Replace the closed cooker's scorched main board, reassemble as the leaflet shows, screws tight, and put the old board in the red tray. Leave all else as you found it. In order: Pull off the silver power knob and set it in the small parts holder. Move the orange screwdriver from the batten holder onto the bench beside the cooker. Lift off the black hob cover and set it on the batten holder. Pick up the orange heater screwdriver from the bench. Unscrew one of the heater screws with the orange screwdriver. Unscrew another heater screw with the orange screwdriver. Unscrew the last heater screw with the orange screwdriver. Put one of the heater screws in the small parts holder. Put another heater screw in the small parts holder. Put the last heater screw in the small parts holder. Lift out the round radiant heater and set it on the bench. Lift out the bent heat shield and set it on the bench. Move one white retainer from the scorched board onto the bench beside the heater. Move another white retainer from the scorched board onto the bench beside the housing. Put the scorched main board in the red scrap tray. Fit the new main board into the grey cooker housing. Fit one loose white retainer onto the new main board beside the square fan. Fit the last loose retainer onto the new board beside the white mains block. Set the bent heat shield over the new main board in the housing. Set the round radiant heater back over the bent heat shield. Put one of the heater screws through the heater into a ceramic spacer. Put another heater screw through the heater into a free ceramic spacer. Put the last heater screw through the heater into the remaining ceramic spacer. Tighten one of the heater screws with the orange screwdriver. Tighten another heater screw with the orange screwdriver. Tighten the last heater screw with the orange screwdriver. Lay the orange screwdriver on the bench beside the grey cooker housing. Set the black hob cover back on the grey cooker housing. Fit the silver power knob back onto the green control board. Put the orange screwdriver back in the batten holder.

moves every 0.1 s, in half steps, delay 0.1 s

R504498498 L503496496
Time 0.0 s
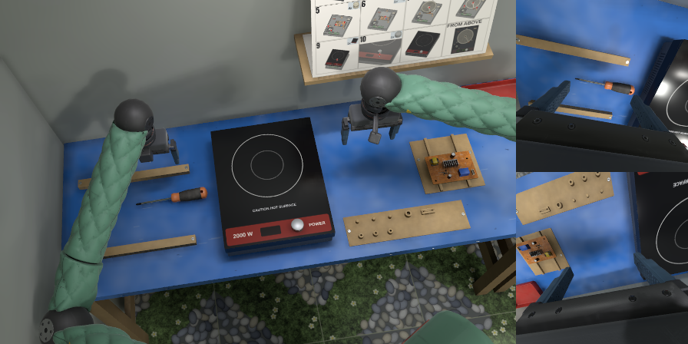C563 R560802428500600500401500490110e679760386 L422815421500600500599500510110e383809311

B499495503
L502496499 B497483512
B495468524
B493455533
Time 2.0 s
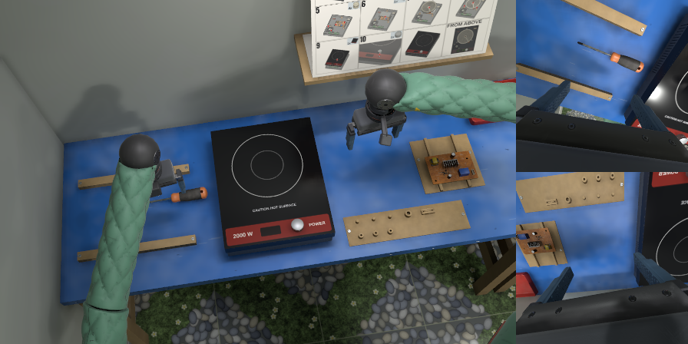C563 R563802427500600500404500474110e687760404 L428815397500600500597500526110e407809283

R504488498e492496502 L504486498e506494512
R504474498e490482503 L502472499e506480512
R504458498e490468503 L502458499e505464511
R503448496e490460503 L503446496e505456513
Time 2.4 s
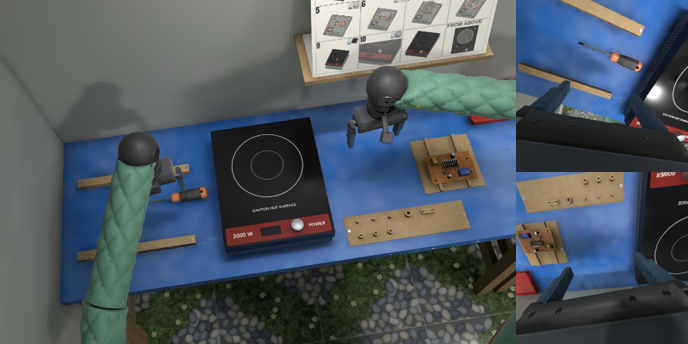C563 R563799427500600500404500474110e687758404 L428811398500600500597500526110e407806283

R501442497e488454504 L503440496e505454515
R502446499e488456504 L502444499e505456515
R503448501e490458503 L502448499e505456515
R504454498e490462503 L504454498e506460512
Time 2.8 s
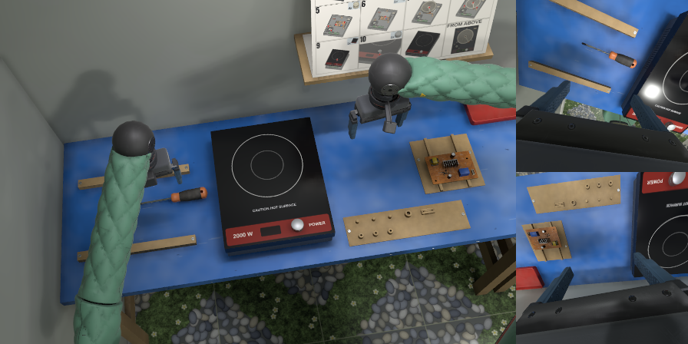C563 R563788427500600500404500474110e687747404 L428800397500600500597500526110e407796283

R504454498e490462503 L504452498e506460512
R504454498e490462503 L504452498e506458512
R502452499e490460503 L501450497e504456512
R501454497e488462504 L501454497e505460513
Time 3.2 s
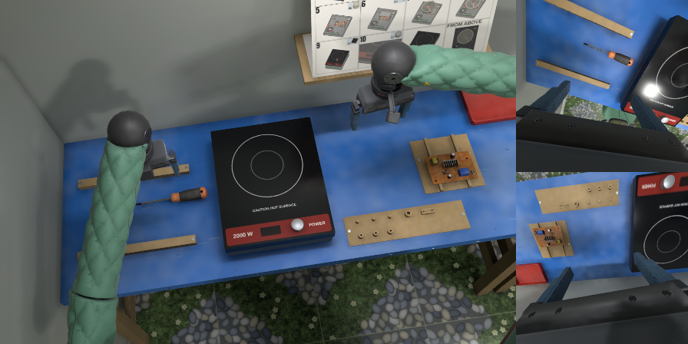C563 R563778427500600500404500474110e687738404 L428790397500600500597500526110e407787283

R503460496e490468503 L502458499e506466512
R504468498e490472503 L504468500e508468512
Re490482503 L504482498e507478510
hold
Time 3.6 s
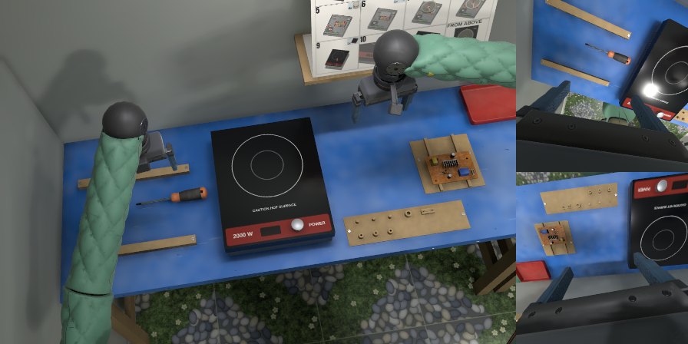C563 R563771427500600500404500474110e687730404 L428783397500600500597500526110e407778283

hold
hold
hold
R483516480500502500460 L530516498500500500460e499492507
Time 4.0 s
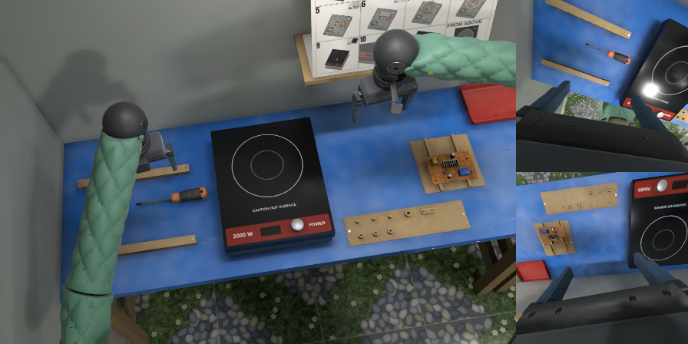C563 R563771427500600500404500474110e687729404 L427784397500600500597500526110e407777282

R464536460500502500460 L558540500500500500460e491478505
R445554445500504500460 L579558501500500500460e488472504
R439560441501504502463 L586564501e489468510
R438564439501504502500 L590568501502500499460e498482519
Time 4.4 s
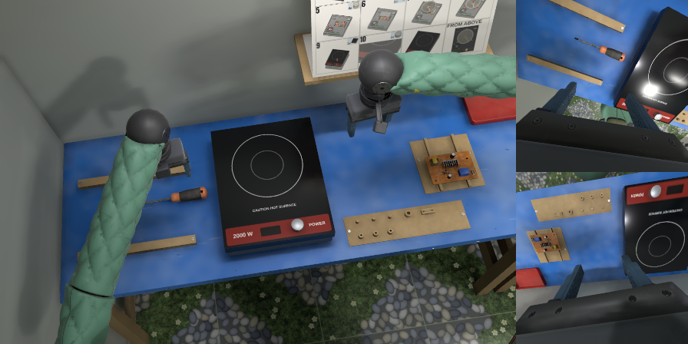C563 R554780419500600500403500476070e681732406 L439793398500600499596500526078e405773281

R441564440500504500500 L589566500502500499476e515516526
R440564439500506500500 L589566500e529544530
R437564438 L592570500e535550534
R439564437501504502500 L592570500
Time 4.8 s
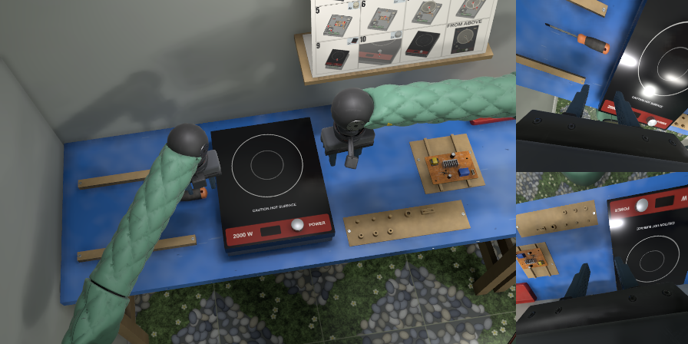C563 R541794406501600500402501479046e669740408 L458808398500600500596500526046e406774284

R440562439501504502500 L588564500
R439566437500506500500 L574554501
R438562439 L554538500
R437564438501504502500 L531520500
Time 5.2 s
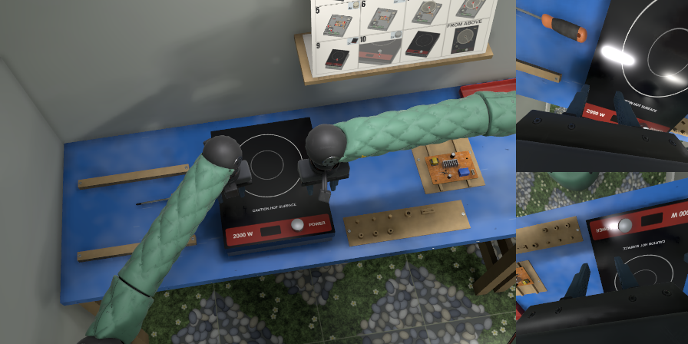C563 R527808394501600500401501483046e654749409 L474822399500600500596500526046e412783289

R441560440501504502500
R453548452501504502500
R466534463
R483516480
